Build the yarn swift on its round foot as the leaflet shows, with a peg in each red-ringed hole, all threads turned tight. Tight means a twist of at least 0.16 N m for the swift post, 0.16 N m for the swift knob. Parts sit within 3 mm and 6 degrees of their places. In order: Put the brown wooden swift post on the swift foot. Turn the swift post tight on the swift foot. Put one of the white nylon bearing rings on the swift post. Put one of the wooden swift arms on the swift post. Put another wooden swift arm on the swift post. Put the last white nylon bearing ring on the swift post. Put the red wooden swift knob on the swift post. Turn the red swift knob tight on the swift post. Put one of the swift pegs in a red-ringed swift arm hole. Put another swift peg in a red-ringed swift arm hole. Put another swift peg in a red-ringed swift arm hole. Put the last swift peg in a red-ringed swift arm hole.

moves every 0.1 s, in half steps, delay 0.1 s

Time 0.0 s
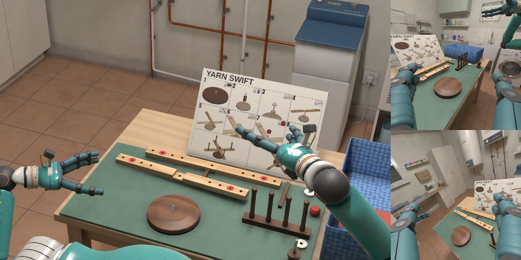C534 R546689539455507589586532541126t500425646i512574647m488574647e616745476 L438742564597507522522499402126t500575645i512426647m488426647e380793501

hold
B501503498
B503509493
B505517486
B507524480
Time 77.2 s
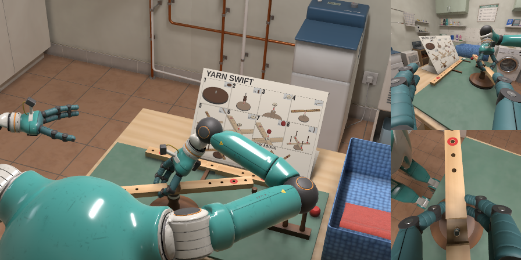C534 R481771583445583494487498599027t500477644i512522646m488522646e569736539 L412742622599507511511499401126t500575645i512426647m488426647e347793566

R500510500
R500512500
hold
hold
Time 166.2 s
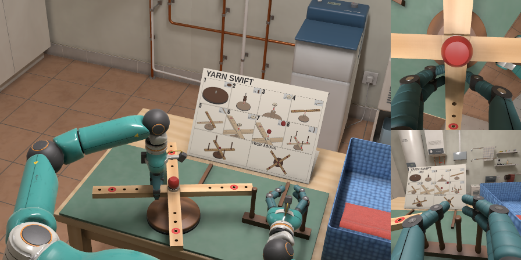C534 R568756565523500597597500477020t500481646i512518646m488518646e576796448 L477771583500600500507500400027t500522645i512477646m488477647e408726559

L500500492498482500500
L500500492500480500500
L500498492500482500500
L500500496500488500500
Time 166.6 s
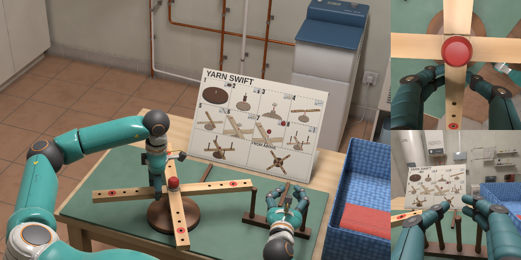C534 R568756565523500597597500477020t500481646i512518646m488518646e576796448 L478771582500600500517500401027t500522645i512477646m488477647e408727559

hold
L500500500
hold
R498504502498502500500
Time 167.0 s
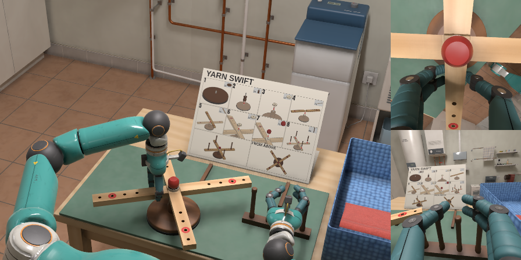C534 R568756565523500597597500477020t500481646i512518646m488518646e576796448 L478771581500600500522500402027t500522645i512477646m488477647e408727559

R486516503
R472530507500502500500
R460548510500504500500
R449560514500506500500e428540501
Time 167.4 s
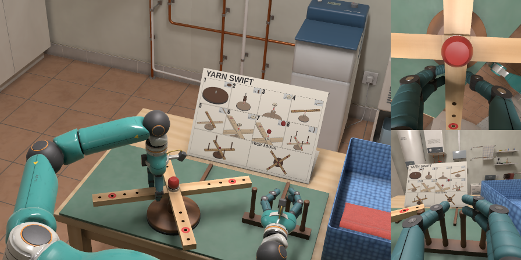C534 R564761566525500597597500475020t500481646i512518646m488518646e572798449 L478771581500600500522500402027t500522645i512477646m488477647e408727559

R441566514500508500500e418540499
R439570514500508500500e412538497
R441564516e420530497
R449552514500502500500e434520498
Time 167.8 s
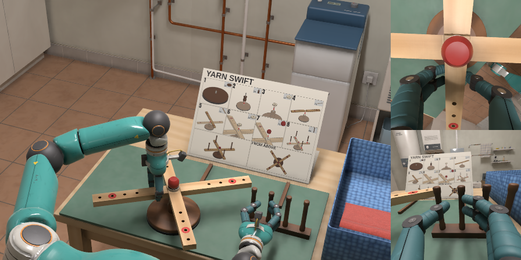C534 R551775569530500595595500470020t500481646i512518646m488518646e555807449 L478771581500600500522500402027t500522645i512477646m488477647e408727559

R460536512500502500500e452510500
R470526509
R484514505
hold
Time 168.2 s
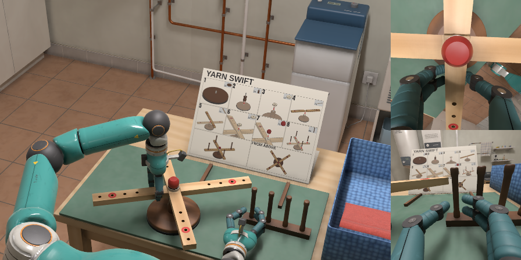C534 R543782572531500595595500469020t500481646i512518646m488518646e543810449 L478771581500600500522500402027t500522645i512477646m488477647e408727559

hold
hold
R508496510
R511494520
R511494524
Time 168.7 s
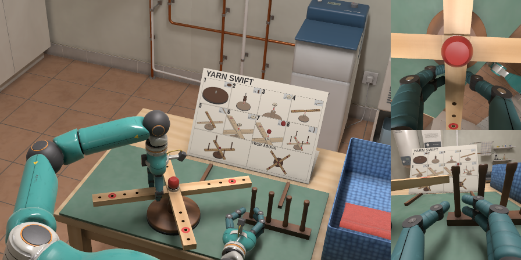C534 R543782572531500595595500469020t500481646i512518646m488518646e543810449 L478771581500600500522500402027t500522645i512477646m488477647e408727559

R509496522
R507498518
R505498516
R504500510
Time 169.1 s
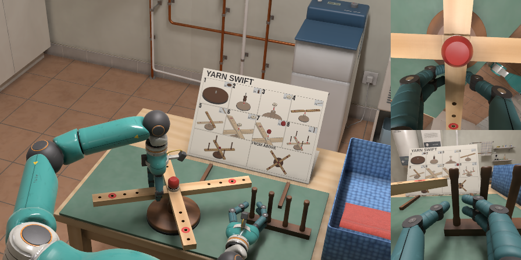C534 R545781577531500595595500469020t500481646i512518646m488518646e544809454 L478771581500600500522500402027t500522645i512477646m488477647e408727559

hold
hold
R500500500t500505500i500496500m500496500
Rt500506500i500495500m500495500
Rt500506500
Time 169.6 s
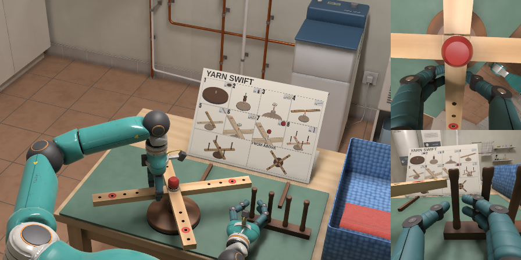C534 R546781579531500595595500469019t500482646i512518646m488518647e544808455 L478771581500600500522500402027t500522645i512477646m488477647e408727559

Rt500506500i500495500m500495500
Rt500501500i500495500m500495500
Rt500507497i500495498m500496498
Rt500519490i500486494m500487494
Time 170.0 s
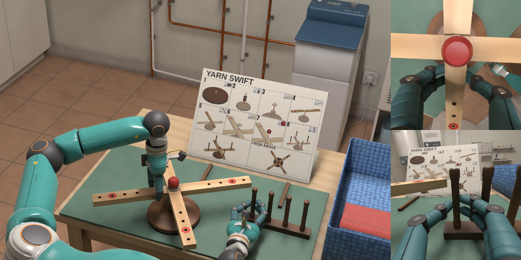C534 R546781579531500595595500469010t500486646i512514647m488513647e544808455 L478771581500600500522500402027t500522645i512477646m488477647e408727559

Rt500531482i500478489m500479489
Rt500532479i500476487m500476487
Ri500475487m500475487
hold
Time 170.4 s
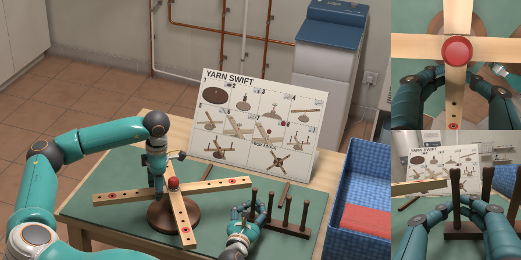C534 R546781579531500595595500469006t500489645i512512646m488512646e544808455 L478771581500600500522500402027t500522645i512477646m488477647e408727559

Rt500530481
hold
R500496500
R500480500
R500460500e519492517
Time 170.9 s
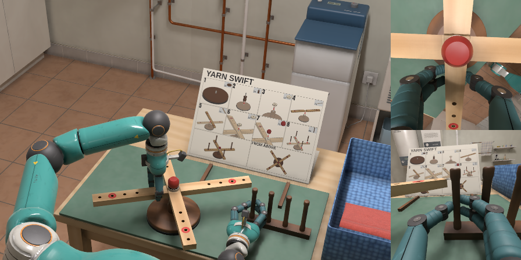C534 R546781579531500595595500469005t500490644i512512646m488512646e544808455 L478771581500600500522500402027t500522645i512477646m488477647e408727559

R500438500500498500500e529486527
R500424500500496502500e531482535
R496412502500496502500e528476547
R492412508500496502500e522472555
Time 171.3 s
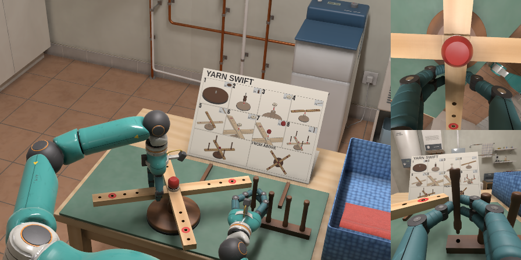C534 R546769579529500596596501471005t500490644i512512646m488512646e549805461 L478771581500600500522500402027t500522645i512477646m488477646e408727559

R475424525500494502500e504470566
R460442543500494502500e485468569
R452466552e474472561
R452484550500496500500t500530482i500474486e470478549
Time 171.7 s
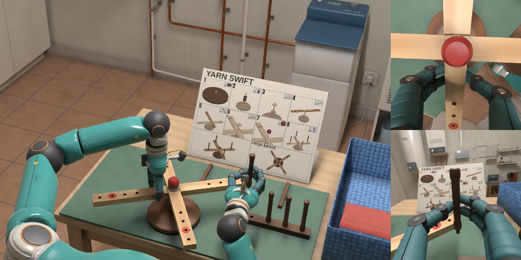C534 R541753584526501597597502474005t500490644i512512646m488512646e550799474 L478771581500600500522500402027t500522645i512477646m488477647e408727559

R463498539e475488533
R473500525500498502500
R485500513
hold
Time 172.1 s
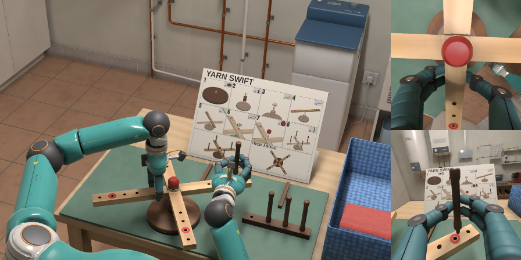C534 R532751592524501597597502476005t500489644i512512646m488512646e544796482 L478771581500600500522500402027t500522645i512477646m488477647e408727559

R500500502
hold
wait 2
R500502498
R498506496498498500500
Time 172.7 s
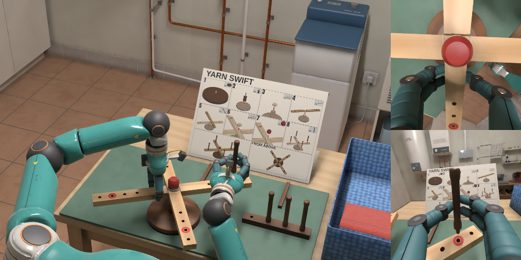C534 R532751593524501597597503476005t500489644i512512646m488512646e544795483 L478771581500600500522500402027t500522645i512477646m488477646e408727559

R496510496
R498510496498500500500
R498510496498500500500
R498510496498500498500
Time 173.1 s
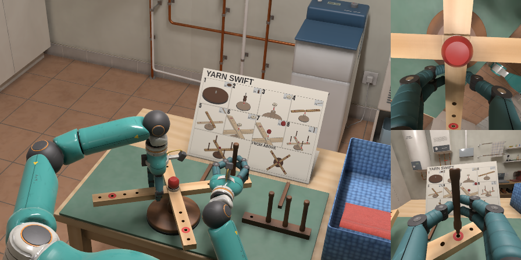C534 R531753592523502597597502477005t500489644i512512646m488512646e544796482 L478771581500600500522500402027t500522645i512477646m488477646e408727559

R500510498
R500506502
R500506504
R500506504
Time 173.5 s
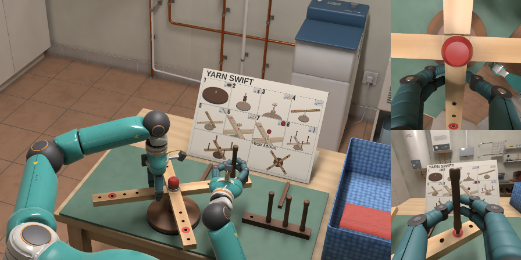C534 R531754592523503597597501477005t500489644i512512646m488512646e544797481 L478771581500600500522500402027t500522645i512477646m488477646e408727559

R502508504
R502506502
R500506500
R500508500
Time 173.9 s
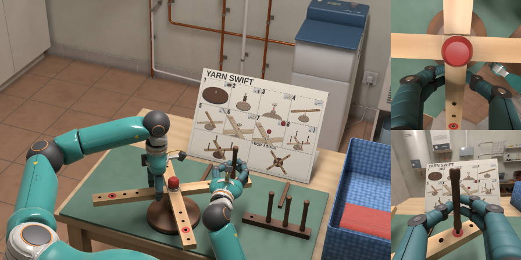C534 R531756593523503597597501477005t500489644i512512646m488512646e544797480 L478771581500600500522500402027t500522645i512477646m488477646e408727559

R500510500
R500512500
R498514498
R500514498e504502494
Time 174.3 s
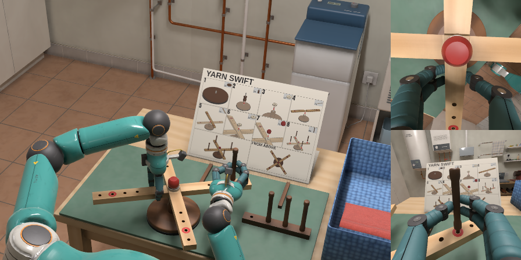C534 R531757593523502597597501477005t500489644i512512646m488512646e543798479 L478770581500600500522500402027t500522645i512477646m488478646e408726559

R500516500e506502494
R500520502
R500522502t500529482m500474486
R500524500
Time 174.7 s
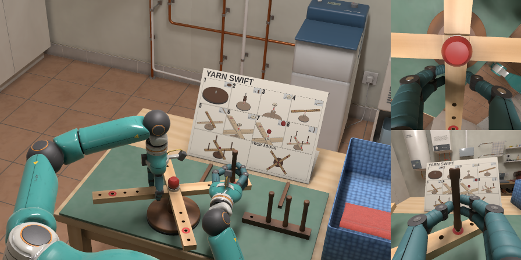C534 R531759592523502597597501477005t500489644i512512646m488512646e544798478 L478770581500600500522500402027t500522645i512477646m488478646e408726559

R502526500496500502500
R502526502
R502526502
R500526502 Lt500468484i500529488m500529488
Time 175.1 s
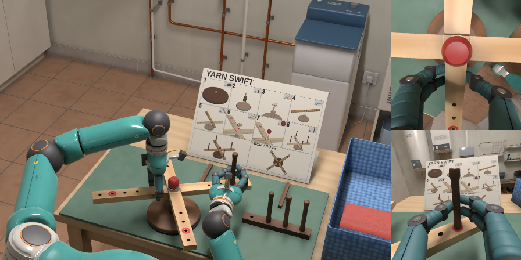C534 R531761592523502597597502477006t500489644i512512646m488512646e543799477 L478770581500600500522500402027t500522645i512477646m488478646e408726559

R500500502498500500500 L500502502500500500500
Rt500531480i500475487m500475487
hold
hold
